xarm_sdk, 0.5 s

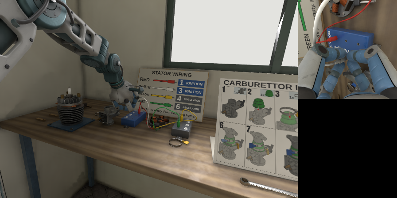R 651 21 97, 60 13 -79, -69 57 -44, 11, tips 0 -18 158, 11 0 155, 0 12 156, -20 0 158. Base. Camera 119 -434 316, 81 53 -25, 55 -83 4
arm.set_servo_cartesian([650.9, 20.9, 97.1, -151.0, 26.0, -116.0])
arm.set_gripper_position(57)
arm.move_thumb(0.0, -17.5, 157.6)
arm.move_index(11.1, 0.0, 155.0)
arm.move_middle(0.0, 12.3, 155.6)
arm.move_ring(-20.5, 0.0, 157.6)
base.move(0.0, 0.0, 0.0)

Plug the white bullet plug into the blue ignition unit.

arm.set_servo_cartesian([652.9, 10.2, 80.6, -148.1, 24.1, -114.8])
arm.set_gripper_position(0)
arm.move_thumb(0.0, -12.9, 155.4)
arm.move_index(10.1, 0.0, 154.2)
arm.move_middle(0.0, 10.8, 154.6)
arm.move_ring(-13.2, 0.0, 154.7)
